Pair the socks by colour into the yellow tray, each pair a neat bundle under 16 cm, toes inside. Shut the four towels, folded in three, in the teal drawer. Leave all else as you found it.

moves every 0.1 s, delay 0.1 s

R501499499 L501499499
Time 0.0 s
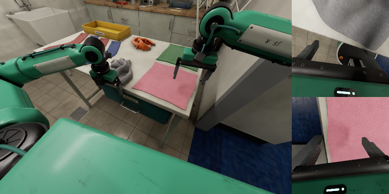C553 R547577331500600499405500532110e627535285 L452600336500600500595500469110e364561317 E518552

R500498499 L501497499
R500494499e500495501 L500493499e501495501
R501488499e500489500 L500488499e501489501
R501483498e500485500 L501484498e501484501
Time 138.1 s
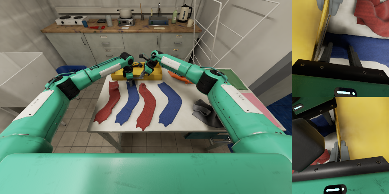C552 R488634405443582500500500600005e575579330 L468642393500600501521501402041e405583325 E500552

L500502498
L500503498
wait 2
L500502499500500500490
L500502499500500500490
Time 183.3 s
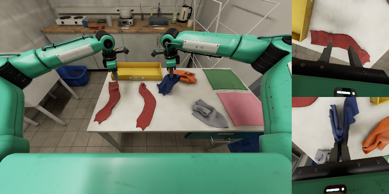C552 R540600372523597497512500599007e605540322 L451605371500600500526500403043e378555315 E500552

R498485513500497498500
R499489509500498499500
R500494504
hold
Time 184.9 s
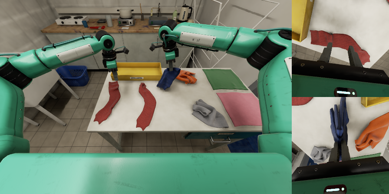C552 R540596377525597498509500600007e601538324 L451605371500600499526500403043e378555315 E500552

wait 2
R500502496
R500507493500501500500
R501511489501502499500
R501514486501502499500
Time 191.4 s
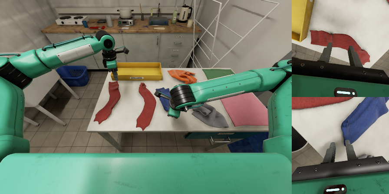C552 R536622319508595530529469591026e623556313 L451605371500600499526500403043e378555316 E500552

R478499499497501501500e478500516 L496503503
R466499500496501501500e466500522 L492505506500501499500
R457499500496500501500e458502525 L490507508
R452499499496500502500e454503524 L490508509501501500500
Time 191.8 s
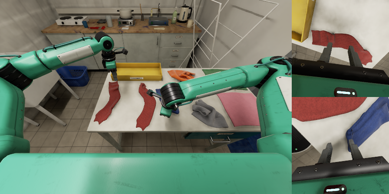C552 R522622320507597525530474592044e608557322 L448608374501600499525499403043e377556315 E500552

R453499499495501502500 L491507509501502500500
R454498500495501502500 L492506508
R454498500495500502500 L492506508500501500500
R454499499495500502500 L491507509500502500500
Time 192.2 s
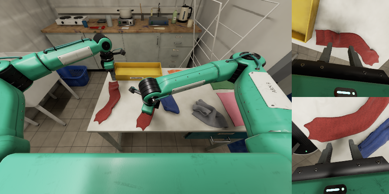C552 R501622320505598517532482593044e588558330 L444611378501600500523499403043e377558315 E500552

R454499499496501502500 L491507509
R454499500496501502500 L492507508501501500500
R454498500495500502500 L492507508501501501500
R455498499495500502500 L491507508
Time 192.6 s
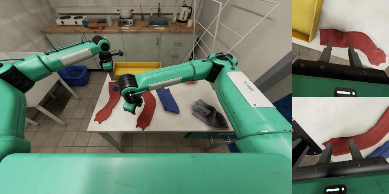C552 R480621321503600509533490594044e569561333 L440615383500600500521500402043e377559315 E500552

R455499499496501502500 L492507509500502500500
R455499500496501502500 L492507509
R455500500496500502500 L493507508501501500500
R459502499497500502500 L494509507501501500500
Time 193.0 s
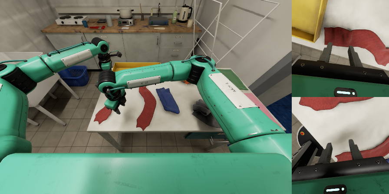C552 R460621321501600502534498594044e551564333 L436618387501600500519500402043e378561315 E500552

R463505499498500501500 L494511506
R468509499499500501500 L497513506
R472513499 L499515505
R475515499 L499516504
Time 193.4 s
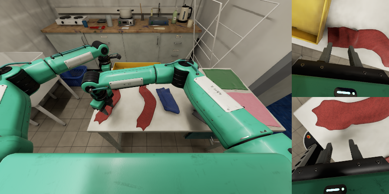C552 R444626321501600500534500594044e536566330 L434625390501600500518500402043e379564315 E500552

R475515499 L499516504
R475515499 L499516504
R476514499 L500515504
R480511499 L500512503
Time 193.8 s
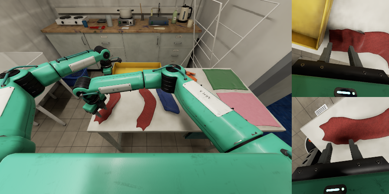C552 R433633321501600500534500594044e525570326 L433633392500600500518500402043e381568316 E500552

R487507499 L500508502
R494504499 L501504500
L501500499
hold
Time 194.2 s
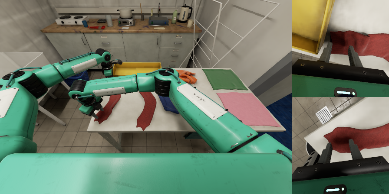C552 R429635321500600500534500594044e521571324 L433635393500600500518500402043e382569317 E500552

hold
hold
hold
R501498499 L502498499
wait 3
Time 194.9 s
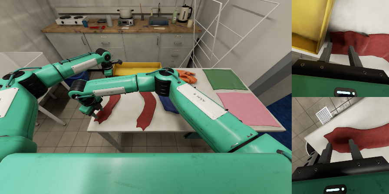C552 R429635321500600500534500594044e521571324 L433635393500600500518500402043e382569317 E500552

R503504498500503500500 L501504496
R505510497500505500500 L501510494500499500500e501502501
R505512496500505500500 L500513494500498501500
R504511497500505500500 L501511495500498501500
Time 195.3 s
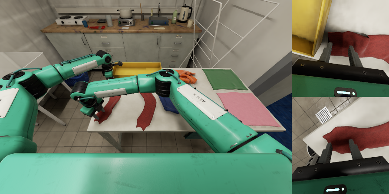C552 R430639320500600500539500592044e522573324 L433639391500600500520500402043e381570316 E500552

R503506498 L501507496
hold
hold
R501499499500501500500
R501500499 L501500499
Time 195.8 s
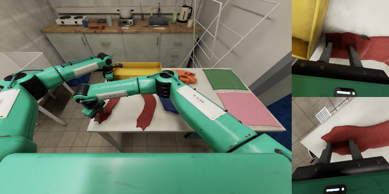C552 R430641320500600500542500591044e523574324 L433641391500600500520500402043e381571316 E500552

R501501499 L501501499
R501502499 L501502499
R501502499 L501502499
R501502499 L501502499
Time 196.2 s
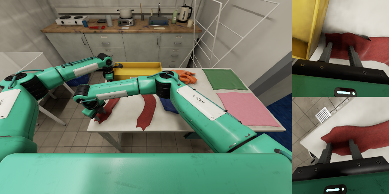C552 R430642320500600500543500590044e522575324 L433642391500600500520500402043e381571316 E500552

R501502499 L501503499
hold
hold
hold
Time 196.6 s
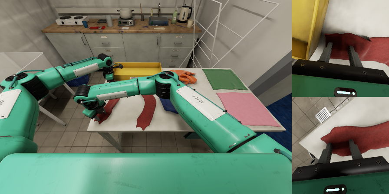C552 R430642320500600500543500590044e522575324 L433642391499600500520501402043e381571316 E500552

R501501500500500501490 L501502498499500500490
R502501502500500501490 L501503496499500500490
R503501503500500500490 L501503495500500500490
R503502503500500500490 L501502494500500500490
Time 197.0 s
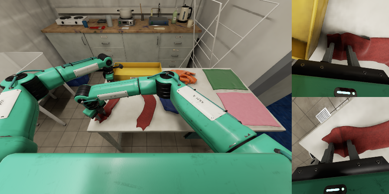C552 R431642321500600500543500590033e523575324 L433642390499600501520501402033e381571316 E500552

R503502503500500500490 L501502494499500500490
R503502503500500500490 L502503495499500500490
R502501503500500500490 L502503495500500500490
R501502501500500500493 L501503496500500500493
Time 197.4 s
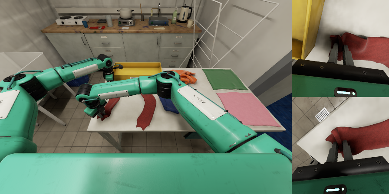C552 R431642322500600500542500591014e524575325 L434642389499600501520501402013e380572315 E500552

R501502500500500500493 L501503497499500500493
hold
hold
hold
R502498499 L501499498
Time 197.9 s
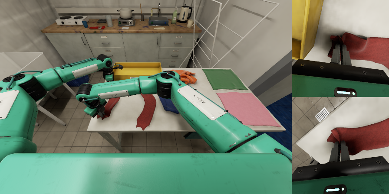C552 R431642323500600500542500591005e524575325 L434642389500600500520500402005e380572315 E500552

R502494499 L502496498
R502489499 L502490498
R503485498 L503485497
R503483497 L502483497
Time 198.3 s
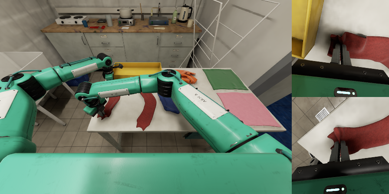C552 R432638322500600500543500591004e525573325 L434639388500600500520500402004e380570315 E500552

R503484498 L502484497
R503488499 L502487498
R502491499 L501491498
L501495499
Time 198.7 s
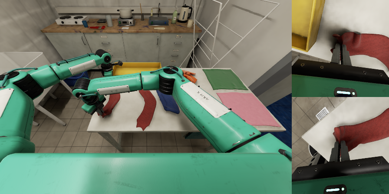C552 R433633322500600500542500591004e526570326 L435633387500600500520500402004e379568315 E500552

R501498499 L501497499
hold
hold
R504493498500499500500 L504493498500499500500
R508487497 L507487498500498500500
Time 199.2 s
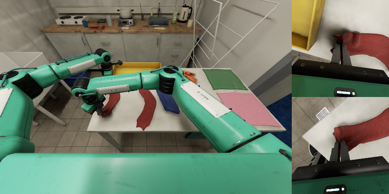C552 R433632322500600500542500591004e526569326 L435633387500600500521500402004e379568315 E500552

R512480495500499500500 L510480498500498500500
R514476494500498500500 L513475497500498500500e505488505
R516475495500498499500 L515474497500498500500
R518477495500498499500 L517476497500497500500
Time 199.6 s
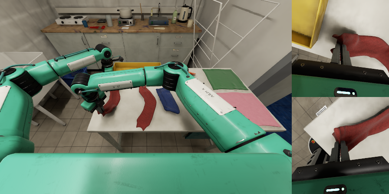C552 R438623320500600500540500592004e531564329 L439623387500600500524500403004e380562316 E500552

R522482495 L521482498
R527488496500499500500 L525488498500499500500
R531493498500499500500 L530493498500499500500
R534496498500499500500 L534496498500499500500
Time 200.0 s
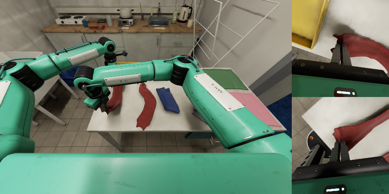C552 R448616319500600500538500592004e542561332 L449616386500600500527500404004e386561320 E500552

R535497498500499500500 L535497498500499500500
R535498498500499500500 L534497498500499500500e522498511
R534498498500499499500 L533497497500499500500
R535498498500499499500 L534497497
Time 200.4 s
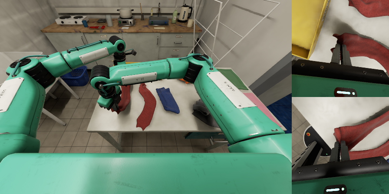C552 R463616318500600500537500593004e556561333 L464616386500600500528500404004e396560325 E500552

R535498498 L534498498501499500500
R535497498499499500500 L534497498
R535497498 L534497498500499500500
R534498498500499500500 L534498498e529499509
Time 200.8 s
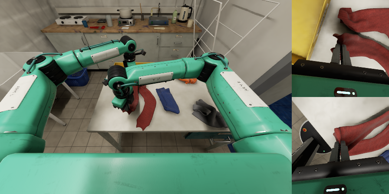C552 R478615318500600500535500594004e571561333 L478615385500600500530500404004e407561330 E500552

R533498498 L533499497500499500500e528498508
R532499498500499499500 L531499498
R528502498500499499500 L527501498
R524504499 L523503498501499500500
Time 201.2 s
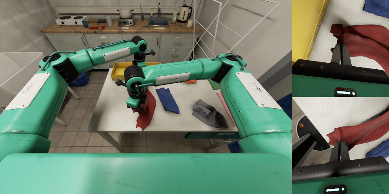C552 R493615317500600500534500594004e585561331 L493615385500600500531500405004e418561332 E500552

R520507499 L520507499
R517508499 L517508499
R513507499 L512507499
R508505499 L509504499
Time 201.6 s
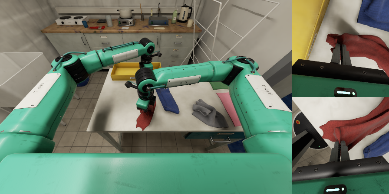C552 R501618317500600500534500594004e593563328 L501618385500600500532500405004e424563333 E500552

R504502499 L504502499
hold
hold
hold
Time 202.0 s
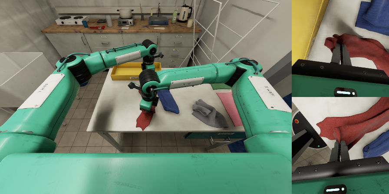C552 R503619317500600500534500594004e594563328 L503620385500600501532501405004e426563333 E500552

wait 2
R499500499
hold
L499499499
R499499499
hold
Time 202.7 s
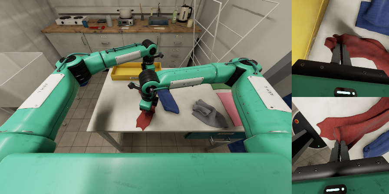C552 R503619317501600500534500594004e594563328 L502620385500600501532501405004e425563333 E500552

hold
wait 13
R503500499 L502500498
R506502499 L505501498
R509503499 L509502498
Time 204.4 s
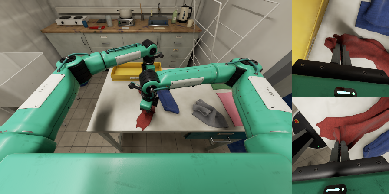C552 R504620317501600500534500594004e595563328 L504620385500600501532501405004e427563334 E500552

R511504499 L511502498
R510505499 L510504498
R507506499 L507506498
R502509499 L502509498e505504500
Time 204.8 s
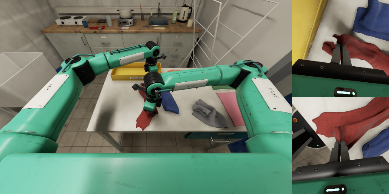C552 R508622317500600500534500594004e599565326 L508622384500600501532501405004e430565334 E500552

R498511499 L498511499e502504500
R496512499 L496511499e501507500
R496512500 L495511498e498508499
R494510500 L494510498e497507499
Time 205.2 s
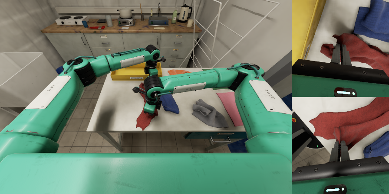C552 R507628317501600500534500594004e598568326 L507628384500600501532501405004e429567333 E500552

R493510499 L493509498e496506499
R492510499 L492509499e496506499
R492510499 L492509499e496505499
R492509499 L492509498
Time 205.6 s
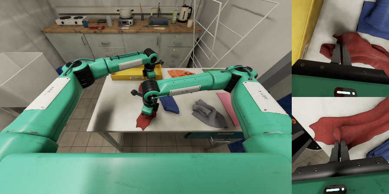C552 R504633317501600500534500594004e595571327 L504632384500600501531501405004e427569333 E500552

R491509499 L491508498
R491509498 L491507499
R491509499 L490507499
R490508500 L489507499
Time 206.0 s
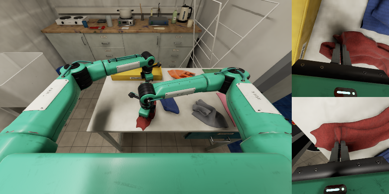C552 R500637317501600500534500594004e591574328 L500636384500600501532501405004e423571332 E500552

R490507499 L490506499
R492506498 L492505499
R495504499 L494503499
R497502499 L496501499
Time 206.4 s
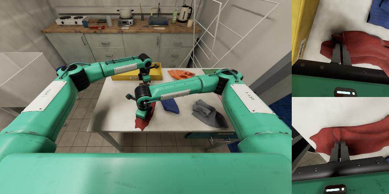C552 R497640317501600500534500594004e588576328 L496639384500600501531501405004e420573332 E500552

hold
hold
hold
L500495498
L500492496
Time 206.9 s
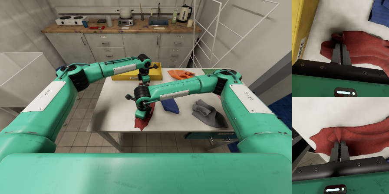C552 R496641317501600500534500594004e587576328 L495639384500600501531501405004e420572332 E500552

L499488495
L498485494
L498484493499500500500
L498485493
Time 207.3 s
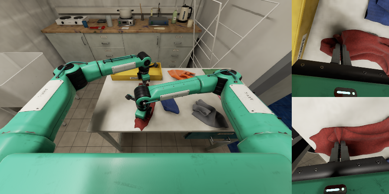C552 R496640317501600500534500594004e587576328 L495634382500600501531501405004e418570332 E500552

L497488495500499500500
L496492496500498500500
L494500499500496500500
L491507502500494500500e496501499
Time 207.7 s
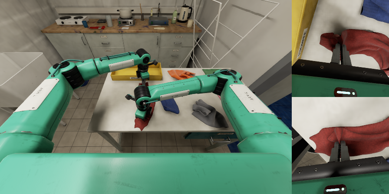C552 R496640317501600500534500594004e587576328 L494630380500600500534500406004e415569331 E500552

L491512503499494500500
L493512504499495500500
L497514502
L500514502
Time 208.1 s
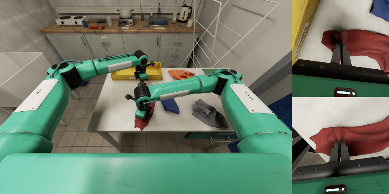C552 R496640317501600500534500594004e587576328 L490635382500600499541499409004e414571331 E500552

L501511501501500500500
L500508500
L500504500
hold
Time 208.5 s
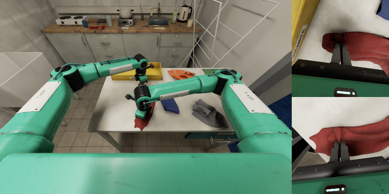C552 R496640317501600500534500594004e587576328 L490640383500600500541500409004e415573331 E500552

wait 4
R500500499
hold
R500500499 L500500499
R500500499
hold
R500500499
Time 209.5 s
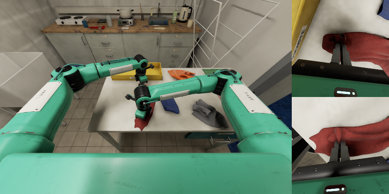C552 R496641317501600500534500594004e587576328 L490640383500600500541500409004e415573331 E500552

hold
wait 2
R500499497500500500540 L499500501500500500540
R498500493 L498500505
R497500491 L497499508
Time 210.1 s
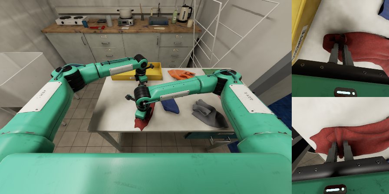C552 R496641316501600500534500594038e587577328 L490640384500600499541499409034e416573331 E500552

R497499490 L496499508
R497499492 L497499506
hold
R500500498
